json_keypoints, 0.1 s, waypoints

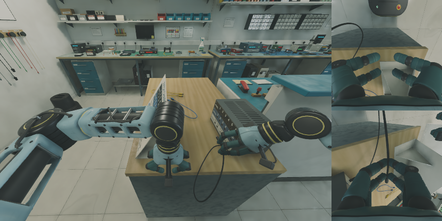R 398 -205 993, 23 57 -79, 2 81 59, 0, tips 19 -3 132, 19 8 132, -19 9 130, -19 -8 130. L 333 -4 971, 6 -1 -100, -1 100 -1, 23, tips 19 20 109, 19 -19 109, -19 -19 109, -19 19 109. Base. Camera 140 0 1354, 80 2 -60, 2 -100 0
{"right": {"points": [370.8, -273.5, 1087.9, 397.9, -213.2, 987.2, 398.2, -197.1, 999.0], "thumb": [18.7, -2.5, 131.9], "index": [18.6, 7.7, 132.3], "middle": [-18.6, 9.1, 130.3], "ring": [-18.6, -8.3, 130.4]}, "left": {"points": [325.2, -2.4, 1090.3, 332.5, 18.0, 970.3, 332.8, -25.2, 970.8], "thumb": [18.6, 20.0, 108.9], "index": [18.6, -19.4, 109.1], "middle": [-18.6, -19.1, 108.6], "ring": [-18.6, 18.8, 108.7]}, "base": [0.0, 0.0, 0.000]}

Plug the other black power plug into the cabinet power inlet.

{"right": {"points": [402.4, -244.4, 1124.4, 437.3, -208.5, 1014.9, 443.9, -192.1, 1024.2], "thumb": [18.7, 15.3, 122.1], "index": [18.6, -19.8, 115.4], "middle": [-18.6, -13.1, 117.7], "ring": [-18.6, 13.4, 117.8]}, "left": {"points": [325.1, -2.1, 1090.5, 332.3, 19.7, 970.8, 332.4, -23.6, 970.7], "thumb": [18.6, 21.0, 108.0], "middle": [-18.6, -19.2, 108.8], "ring": [-18.6, 19.0, 108.8]}, "base": [0.0, -0.1, -0.001]}
